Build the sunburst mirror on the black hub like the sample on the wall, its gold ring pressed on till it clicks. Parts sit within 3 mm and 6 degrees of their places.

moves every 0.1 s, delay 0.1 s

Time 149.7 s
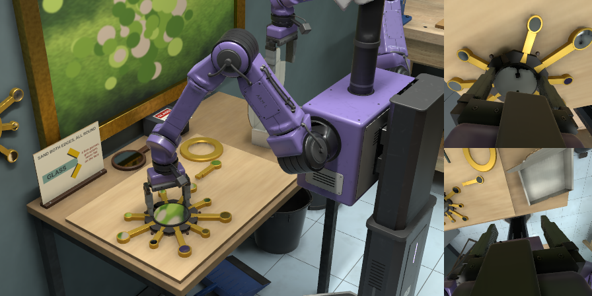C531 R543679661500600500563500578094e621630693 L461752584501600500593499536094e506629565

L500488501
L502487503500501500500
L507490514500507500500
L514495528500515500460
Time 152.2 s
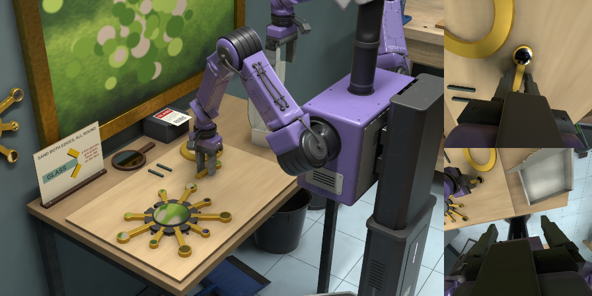C531 R543679661500600500563500578094e621630693 L487756636500600500580500440032e509636588

hold
hold
L500499500500500500468
hold
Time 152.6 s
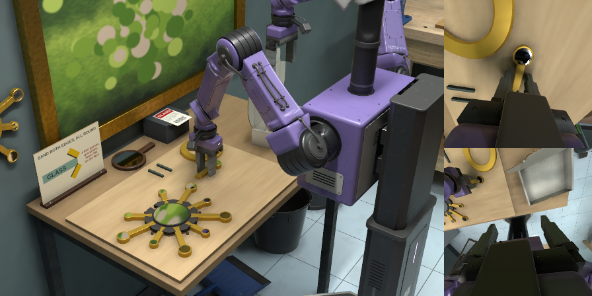C531 R543679661500600500563500578094e621630693 L487756636500600500580500440024e510636588

hold
L500500500
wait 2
L500495500e503497500
L500489500e505494497
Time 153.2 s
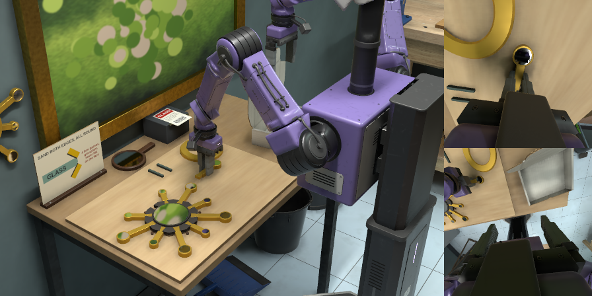C531 R543679661500600500563500578094e621630693 L487756636500600500580500440015e510636588

L499480499e507489491
L498475497500498500500e507488487
L489478489500489500500e505489485
L479487478500477500500e502492486
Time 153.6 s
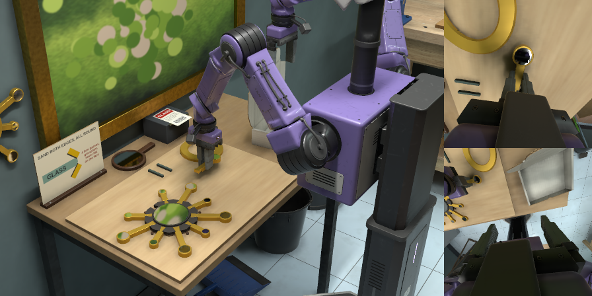C531 R543679661500600500563500578094e621630693 L486748635500600500582500443015e512632584

L463496463500462499500e497496487
L451499452500450500500e494497487
L444500444500442500500e491500488
L442500442499439500500
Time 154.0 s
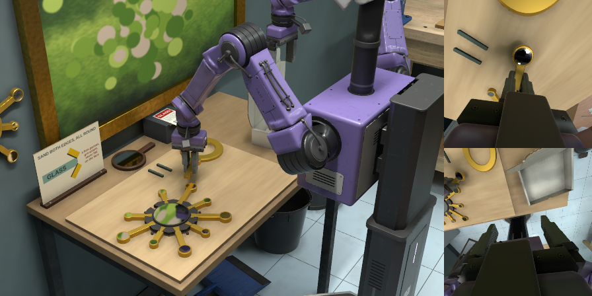C531 R543679661500600500563500578094e621630693 L470747620501600501600499494015e510630579

L441500442499438500500
L443501443499440500500
L449504450499448501500
L459508459500458501500
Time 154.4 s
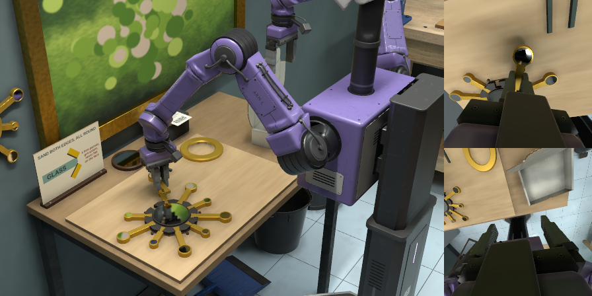C531 R543679661500600500563500578094e621630693 L450748600501600501578499562015e504633576

L474511475500473501500
L487511487500486501500
L496508496
hold
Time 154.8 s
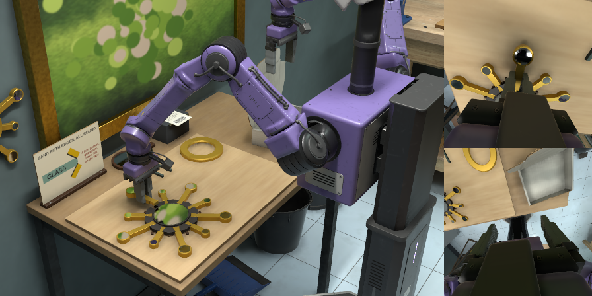C531 R543679661500600500563500578094e621630693 L443751594500600501560499580015e500637576

hold
hold
L501501501
L502502501
L502504501
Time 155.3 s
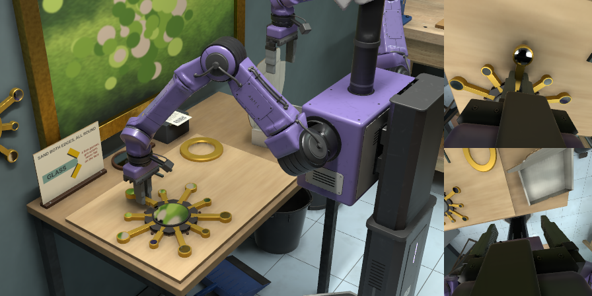C531 R543679661500600500563500578094e621630693 L443752594500600501561500580015e500637577

L501506500
L500509500
L500510500
L500508500
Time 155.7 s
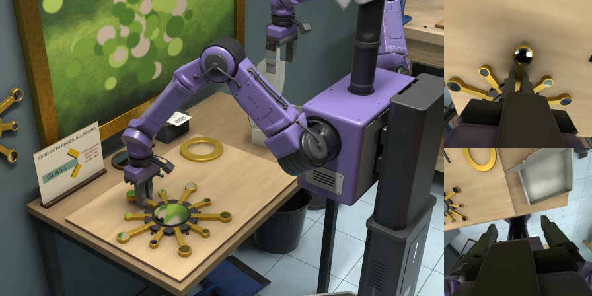C531 R543679661500600500563500578094e621630693 L443754594500600501561500579015e499639577

L500505500
hold
hold
hold
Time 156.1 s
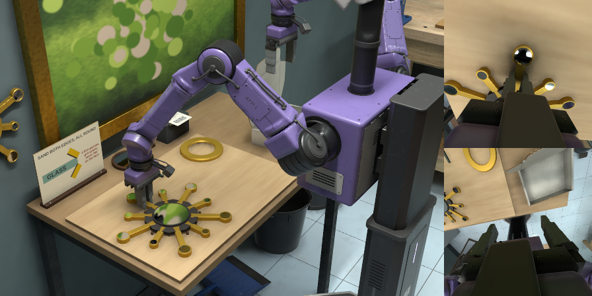C531 R543679661500600500563500578094e621630693 L443756594500600501561500579015e498639577

L500500500500500500510
L500500500500500500506
hold
hold
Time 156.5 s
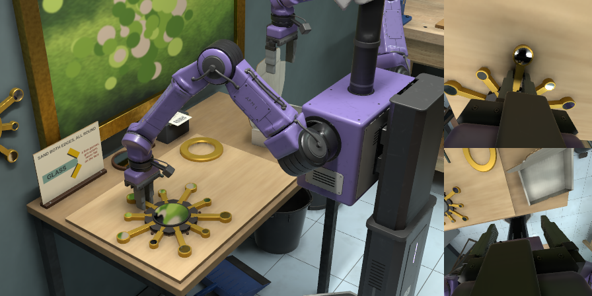C531 R543679661500600500563500578094e621630693 L443756594500600501561500579021e498639577

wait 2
L500495500
L501489500
L501479501
L502474503
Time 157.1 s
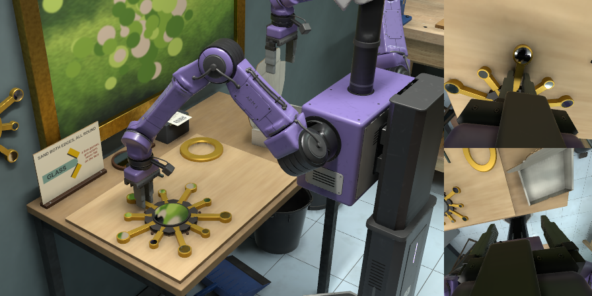C531 R543679661500600500563500578094e621630693 L443753594500600501561500579021e499637577

L506477515
L513486529500500500525
L522495549500501499500
L528498564
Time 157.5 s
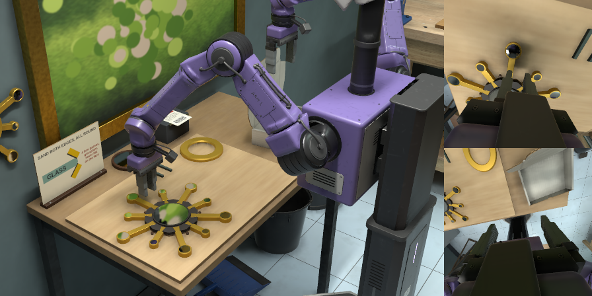C531 R543679661500600500563500578094e621630693 L447747602500600501561500579046e505635580

L532500574500501500500
L534500577500501500500e525509541
L535500577500501500500e524512540
L535500577e516514531
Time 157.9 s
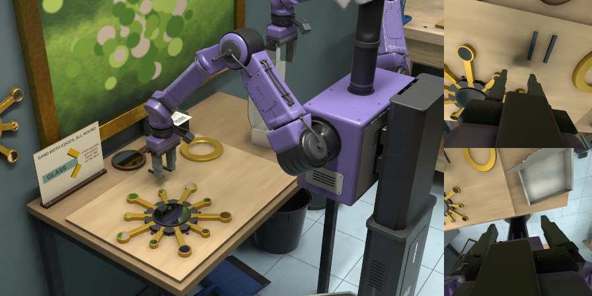C531 R543679661500600500563500578094e621630693 L459747629500600500562500579046e513637594

L534501575500501500500e505515521
L532502571e497517515
L525504556501501500500e493516512
L517506540e492515509
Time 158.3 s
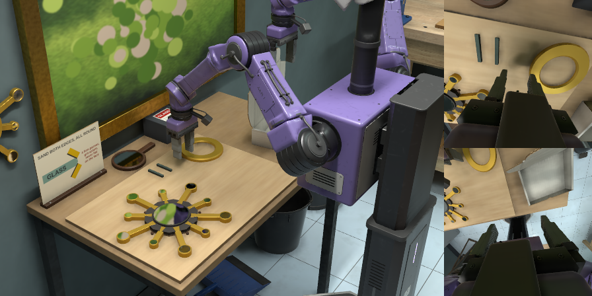C531 R543679661500600500563500578094e621630693 L471747654500600499563501578046e514643601

L508506521
L503505509
hold
hold
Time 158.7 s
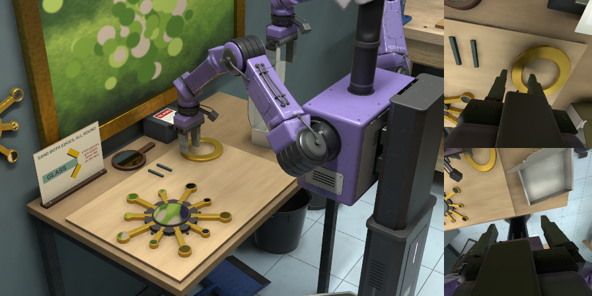C531 R543679661500600500563500578094e621630693 L473749659500600500563500578046e513646603

hold
L500505499
L500510499
L500517498
L500518499
